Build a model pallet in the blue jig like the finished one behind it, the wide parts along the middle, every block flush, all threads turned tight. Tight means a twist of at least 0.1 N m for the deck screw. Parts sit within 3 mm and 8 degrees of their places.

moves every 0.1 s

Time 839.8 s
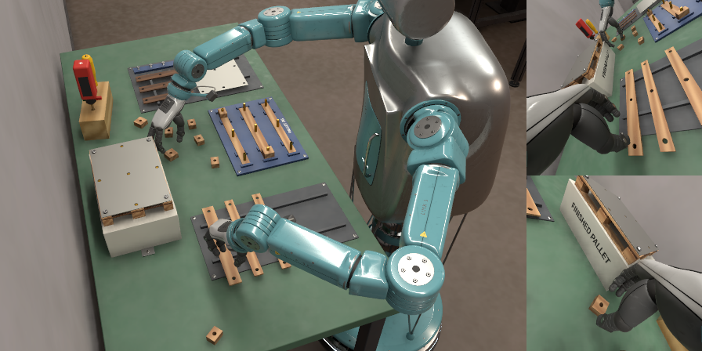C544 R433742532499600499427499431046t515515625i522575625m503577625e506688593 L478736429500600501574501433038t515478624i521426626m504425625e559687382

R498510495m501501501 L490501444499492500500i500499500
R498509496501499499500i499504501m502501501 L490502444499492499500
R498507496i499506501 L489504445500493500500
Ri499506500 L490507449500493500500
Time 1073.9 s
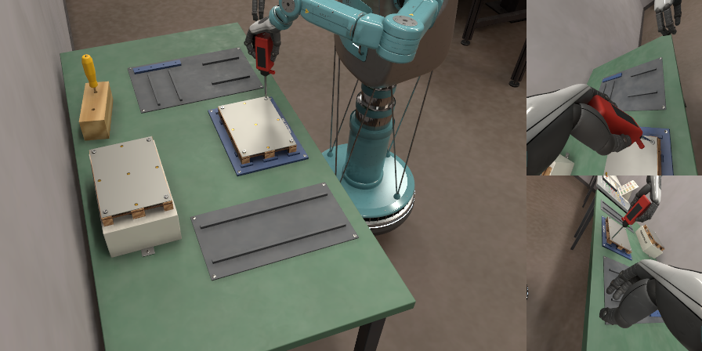C544 R495722675500600500479500402026t515526624i524567626m506567625e516676769 L498706586501600499586498450036t517479624i524428625m507429625e576661531

L501506499
hold
hold
hold
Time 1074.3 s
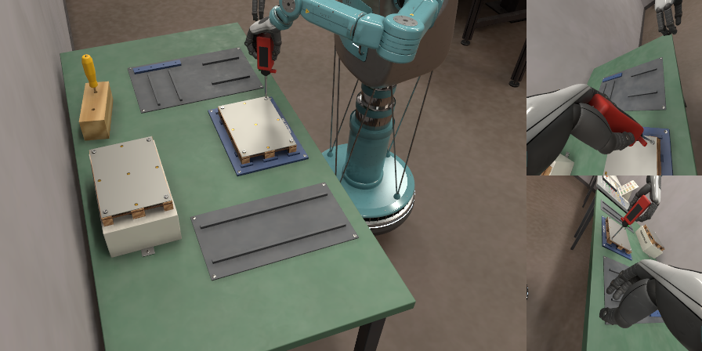C544 R495722675500600500479500402026t515526624i524567626m506567625e516676769 L498706586501600499587499450035t524479624i523427625m506432625e577661531

Lt493463487i499520495m499513495
hold
Lt489463486
hold
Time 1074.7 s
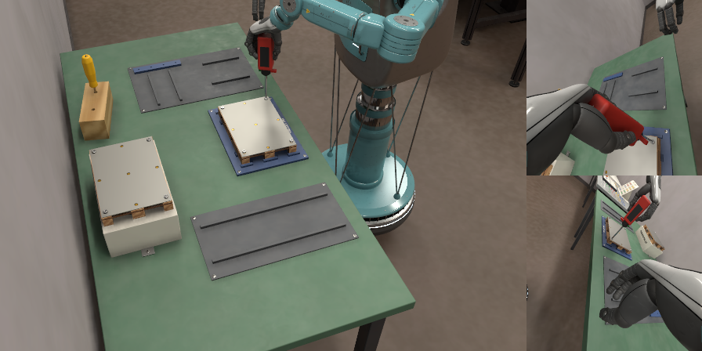C544 R495722675500600500479500402026t515526624i524567626m506567625e516676768 L498706586501600499587499451035t526479624i523427626m506432625e577661531

Lt487463486
hold
Lt485463486
hold
Lt484463486
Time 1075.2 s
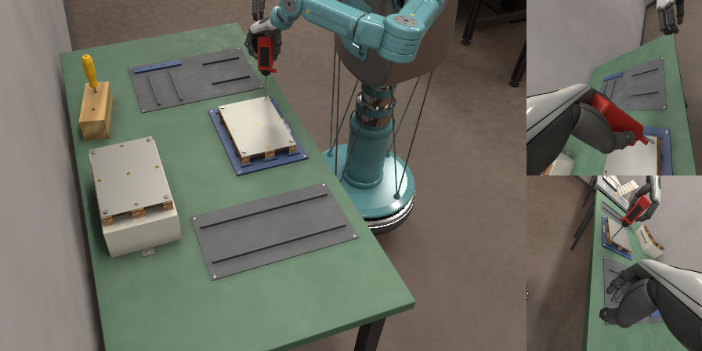C544 R495722675500600500479500402026t515526624i524567626m506567625e516676769 L498706586501600500587499451035t525479624i523427626m505432625e577661531

hold
Lt483463485
hold
Lt482463485m501512495
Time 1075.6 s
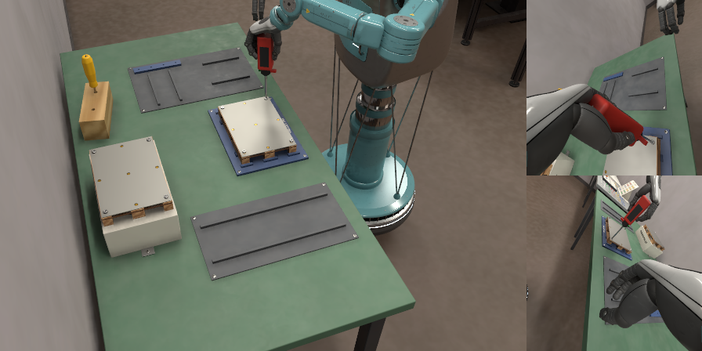C544 R495722675500600500479500402026t515526624i524567626m506567625e516676769 L498706586501600500587499451035t524479624i523427626m505432625e577661531

L500505500500502499500
L500502499500497499500
L500501499499492500500
L500500499499488500500
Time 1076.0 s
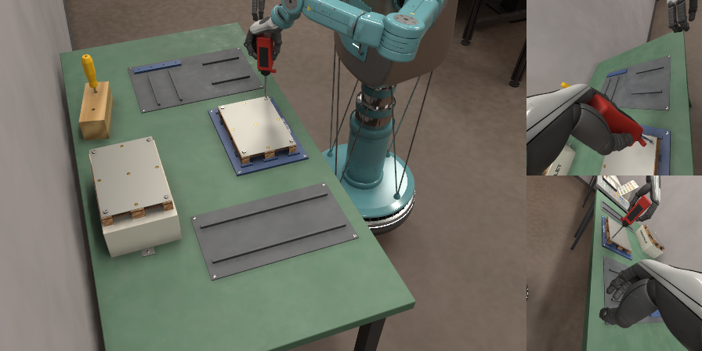C544 R495722675500600500479500402026t515526624i524567626m506567625e516676769 L499706586502600500592498461036t520479624i523427626m506430625e577660531

L500500499500485500500
L500500499500485500500t487464486i500519495
L500500499499487500500
hold
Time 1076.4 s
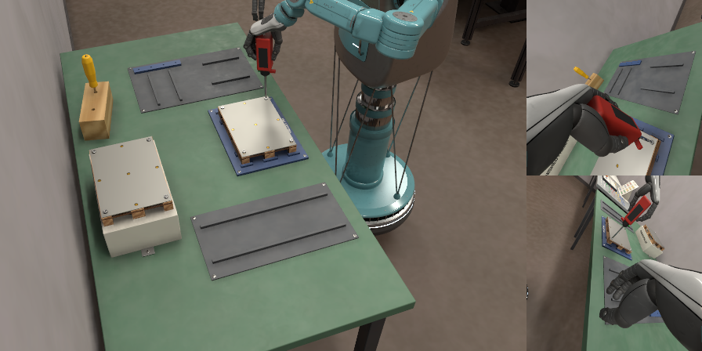C544 R495722675500600500479500402026t515526624i524567626m506567625e516676769 L499706586502600500598498482036t511478624i526428625m507427625e576659532

L500500498500499500500t494466487i498517495m499518494
hold
hold
L500500499499494500500t496466488
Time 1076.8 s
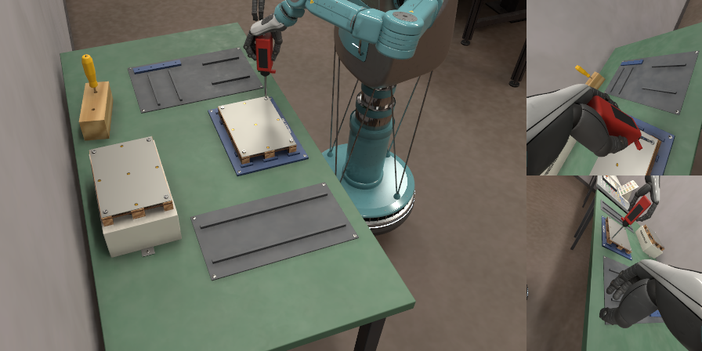C544 R495722675500600500479500402026t515526624i524567626m506567625e516676769 L499706585502600500599499484036t511478624i526428625m508427625e576659532

L500499499499487500500
L500499499499487499500t499466488e494494504
L501499499500490499500
L501497499500493500500t504466488i497515496m498520493
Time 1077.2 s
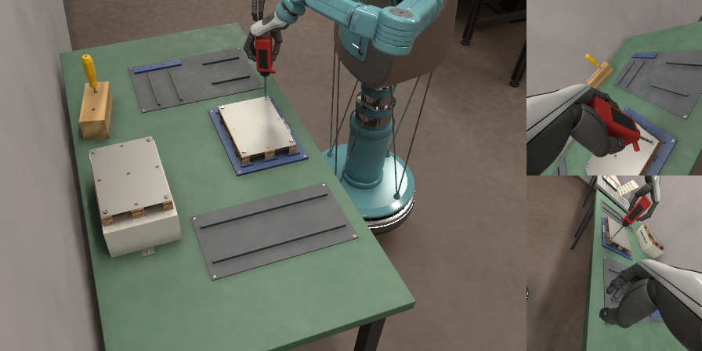C544 R495722675500600500479500402026t515526624i524567626m506567625e516676769 L498706585501600501600499503035t506477623i526430625m508426626e574657533

L501496499499495500500t506466489
L501494500499497499500
L500494500499498499500t509466488
L500495500
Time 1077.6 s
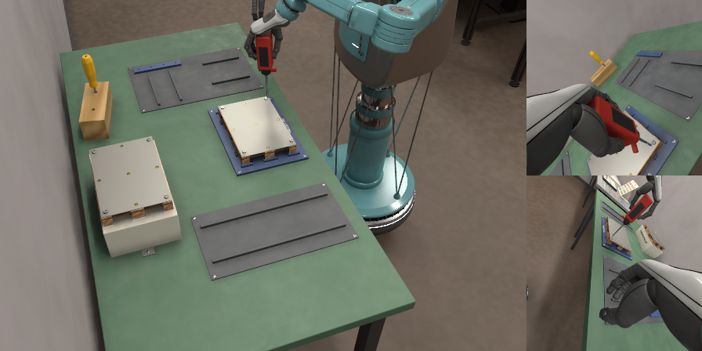C544 R495722675500600500479500402026t515526624i524567626m506567625e516676768 L499704585502600500600498507035t505478623i525430625m509427626e574656533

Lt511465488i497515496m497520492
Lt511465488
hold
L500498500t511465488
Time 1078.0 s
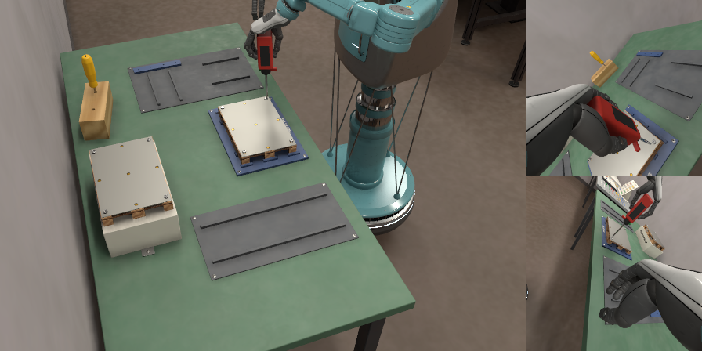C544 R495722675500600500479500402026t515526624i524567626m506567625e516676769 L499704585502600500600498507036t510478624i525429625m507427625e574656534

L502489495
L505480486500501500500
L510481471500503500500e527496489
L515487457500504500500
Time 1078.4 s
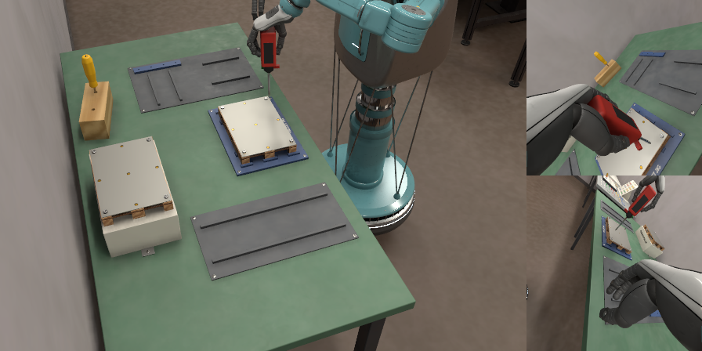C544 R495722675500600500479500402026t515526624i524567626m506567625e516676769 L502697576502600500600498505036t514479624i525429625m507428625e579654531

L518492449500505501500t506463487i497518495m499518494
L519496446499506501500
L519499446499507500500
L519500447499506500500
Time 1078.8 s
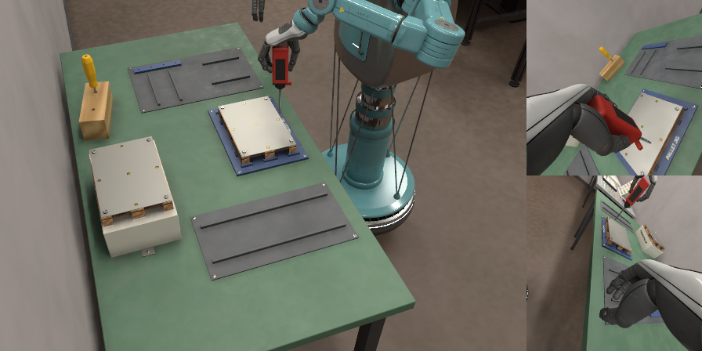C544 R495722675500600500479500402026t515526624i524567626m506567625e516676769 L510696554501600499600499496036t515479624i524429625m507429625e597660525

L517502453499505500500
L514504460499504500500
L510508470500503500500
L507510479
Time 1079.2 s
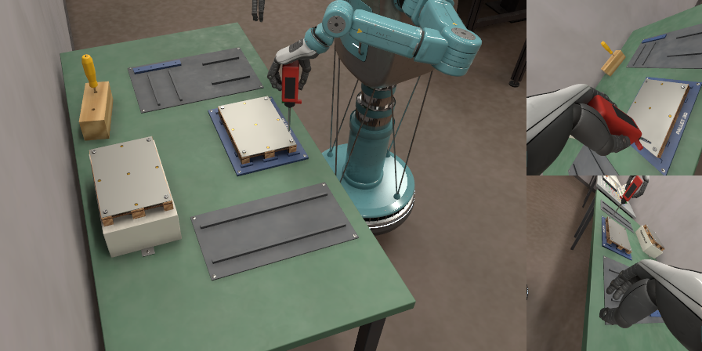C544 R495722675500600500479500402026t515526624i524567626m506567625e516676769 L515699538500600499600499491036t515479624i524429625m507429625e608665524

L504507489499501500500
hold
Lt506463487
hold
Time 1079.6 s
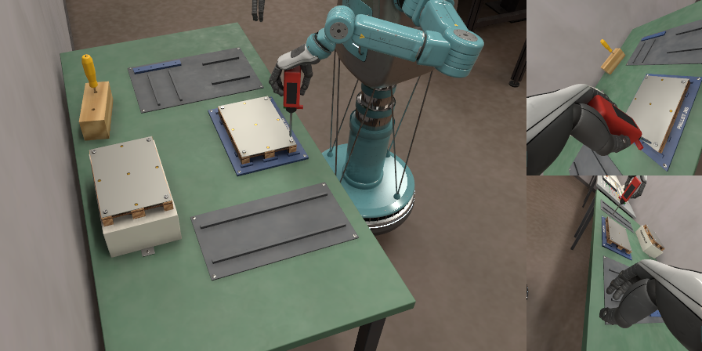C544 R495722675500600500479500402026t515526624i524567626m506567625e516676769 L516700536500600498599499490036t516479624i524428625m507429625e609665524

hold
hold
L501501502
L504504504
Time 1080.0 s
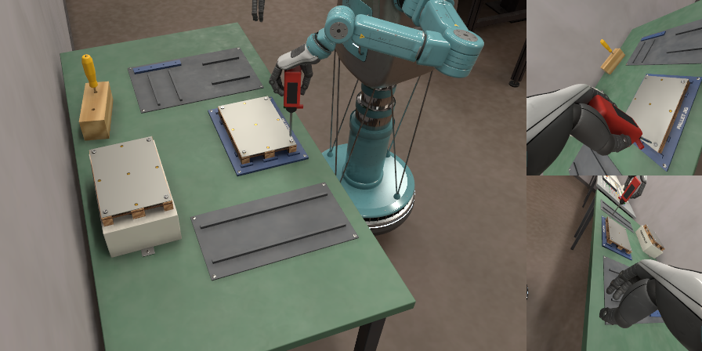C544 R495722675500600500479500402026t515526624i524567626m506567625e516676769 L516701537500600498599499490036t517479624i524428625m507429625e609666524

L505506504
L503506502
L501506500
L500507500
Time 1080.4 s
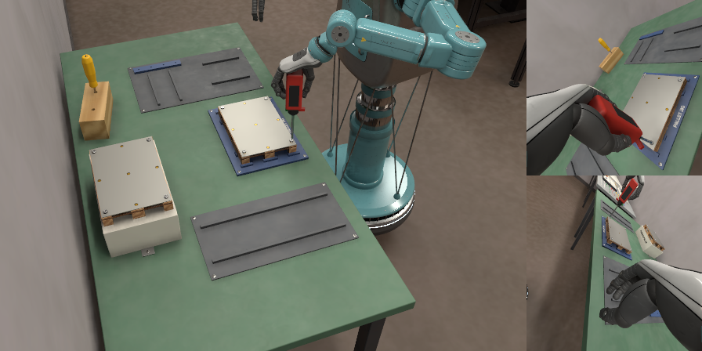C544 R495722675500600500479500402026t515526624i524567626m506567625e516676769 L517704537500600498600499490036t517479624i524428625m507429625e611666524

L500507500
L500507501
L500507500
hold
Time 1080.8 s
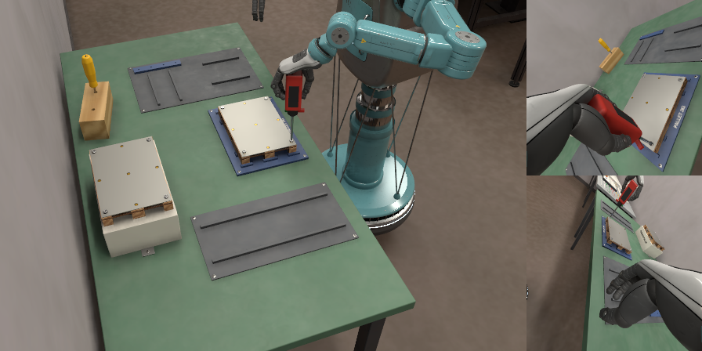C544 R495722675500600500479500402026t515526624i524567626m506567625e516676769 L517705538499600498600500490036t517479624i524428625m507429625e611667524

L501506499
hold
Lt502463486m499516494
hold
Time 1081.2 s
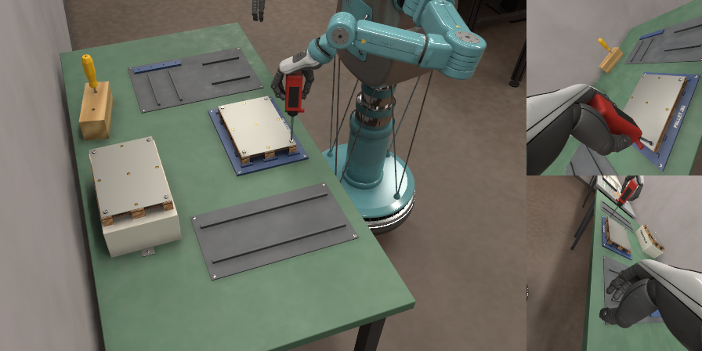C544 R495722675500600500479500402026t515526624i524567626m506567625e516676769 L517705537500600498600500490036t517479624i524428625m506429625e611667524

hold
hold
hold
hold
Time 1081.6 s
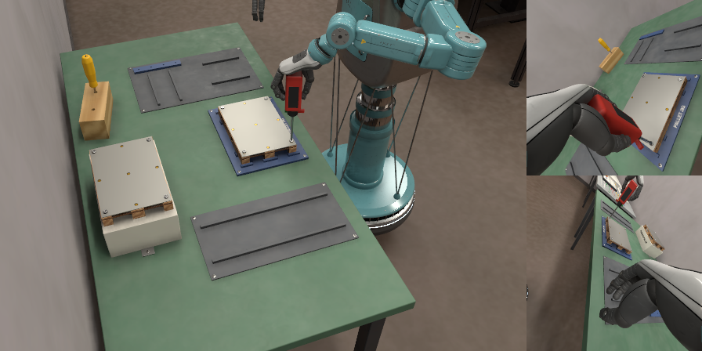C544 R495722675500600500479500402026t515526624i524567626m506567625e516676769 L517705537500600498600500490036t516479624i523428625m506429625e611667524

hold
hold
hold
hold
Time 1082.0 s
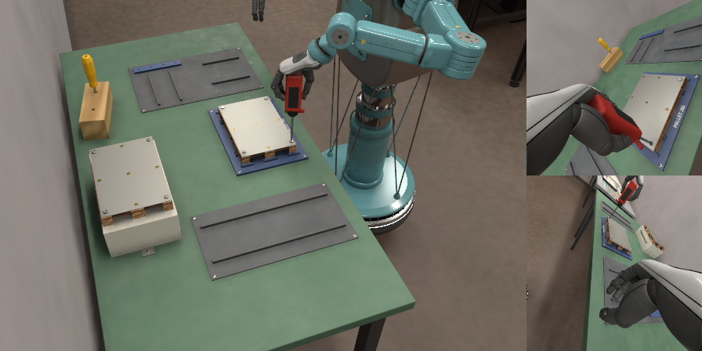C544 R495722675500600500479500402026t515526624i524567626m506567625e516676769 L517705537500600498600500490036t516479624i523428625m506429625e611667524

hold
L500505500
hold
L501506500
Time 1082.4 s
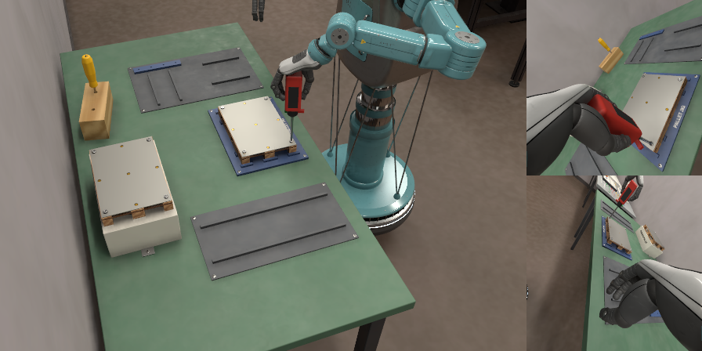C544 R495722675500600500479500402026t515526624i524567626m506567625e516676769 L517705538500600498600500490036t516479624i523428625m506429625e611667524

hold
L501505499
hold
hold
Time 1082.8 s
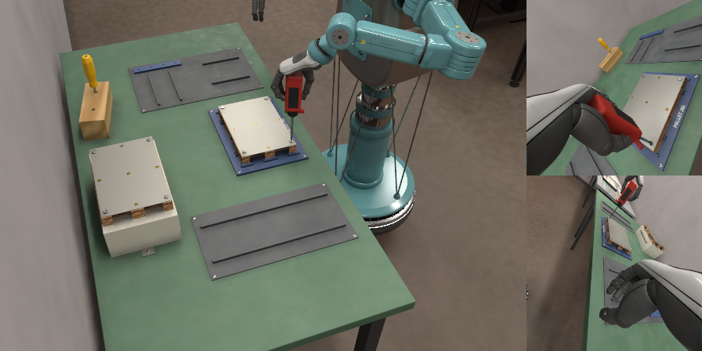C544 R495722675500600500479500402026t515526624i524567626m506567625e516676769 L517705537500600498600500490036t516479624i523428625m506429625e611667524

L501506500
hold
hold
hold
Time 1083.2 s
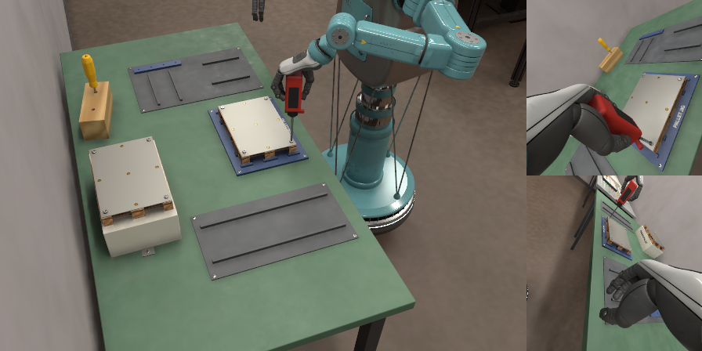C544 R495722675500600500479500402026t515526624i524567626m506567625e516676769 L517706538500600498600500490036t516479624i523428625m506429625e611667524

hold
hold
hold
L500506499t502463487i499518495
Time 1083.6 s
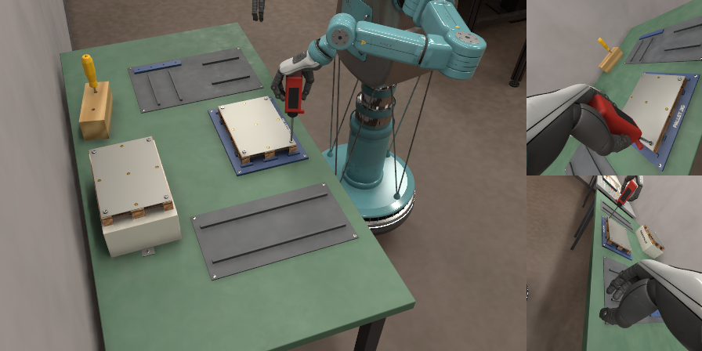C544 R495722675500600500479500402026t515526624i524567626m506567625e516676769 L517706538500600498600500490036t516479624i524428625m506429625e611667524

hold
hold
hold
hold
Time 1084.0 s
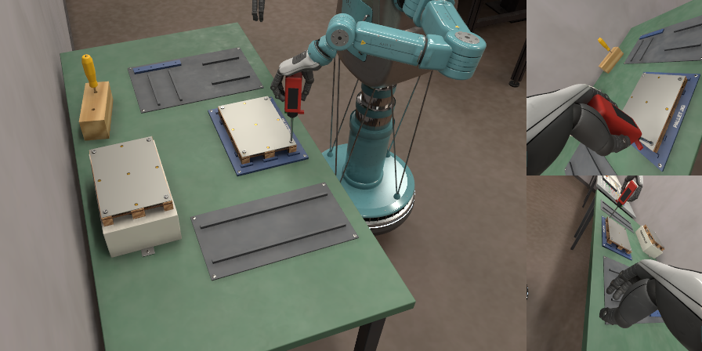C544 R495722675500600500479500402026t515526624i524567626m506567625e516676769 L517706537500600498600500490036t515479624i525428625m507429625e611667524

L501505500
hold
hold
L501506499
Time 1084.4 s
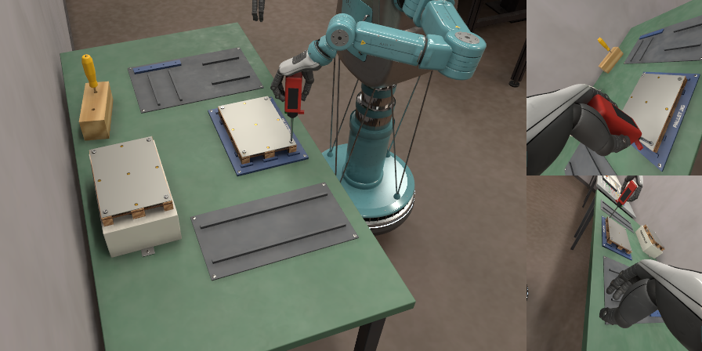C544 R495722675500600500479500402026t515526624i524567626m506567625e516676769 L517706538500600498600500490036t515479624i525428625m507429625e611667524

hold
hold
hold
hold
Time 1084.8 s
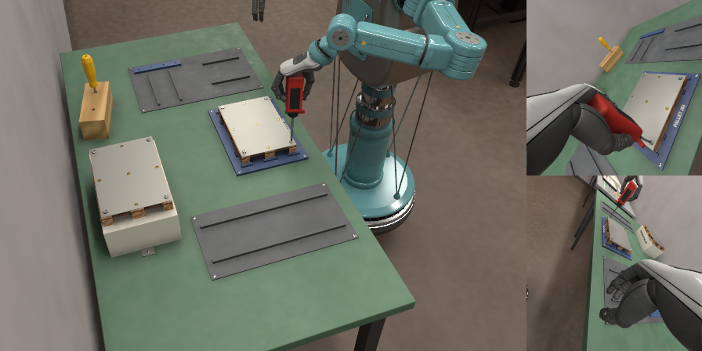C544 R495722675500600500479500402026t515526624i524567626m506567625e516676769 L517706537500600498600500491036t520480624i524428625m506431624e611667524

Li498519495m500514496
hold
Lt494462487m500512496
Lt492462487m500511496
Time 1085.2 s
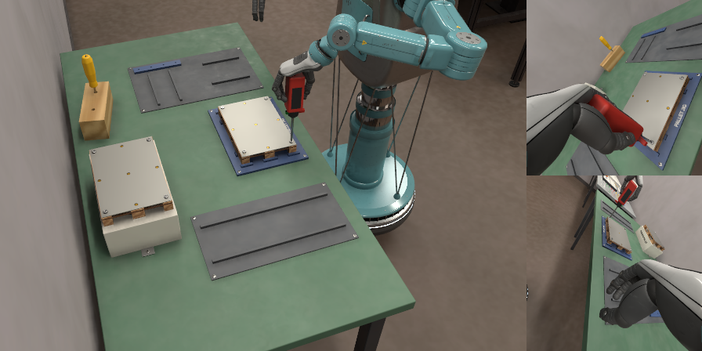C544 R495722675500600500479500402026t515526624i524567626m506567625e516676768 L517706537499600497600501492035t524480624i522428625m506432624e612667524

hold
Lt489462486
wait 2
Lt487462486
hold
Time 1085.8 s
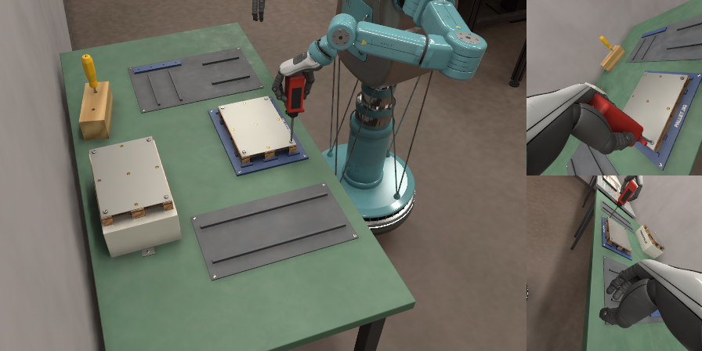C544 R495722675500600500479500402026t515526624i524567626m506567625e516676769 L517706537499600497600500492035t524480624i522427625m506432625e612667524

hold
L500504501501500499500t486462486i500520495
L500502501501495499500
L499501501500490499500t485462486
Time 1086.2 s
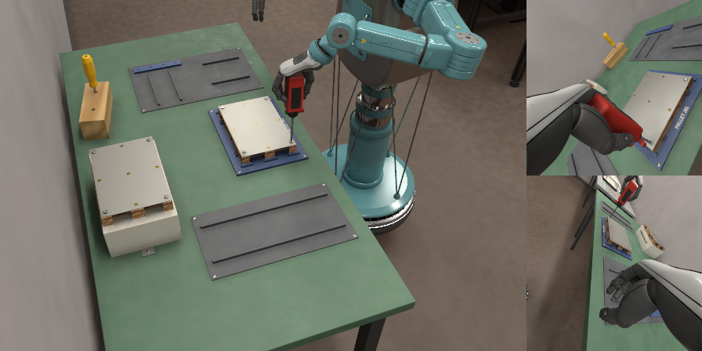C544 R495722675500600500479500402026t515526624i524567626m506567625e516676769 L517706537500600498600500500036t521480624i523427625m506431625e611667524

L499500501500486499500
L499500500500484499500t488463486i500519495
L499500499500485499500
L499500499500489500500i499518495m500515495
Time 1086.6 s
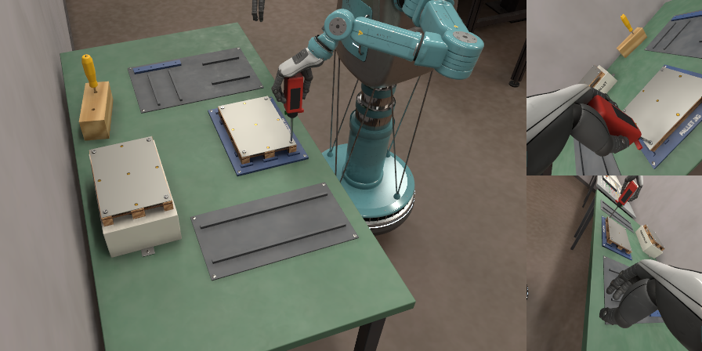C544 R495722675500600500479500402026t515526624i524567626m506567625e516676769 L516706537501600498597500524036t512479624i525428625m507428625e610667524

hold
Lt498464487i498516496m499517494
hold
hold
L500500500500498499500t500464487
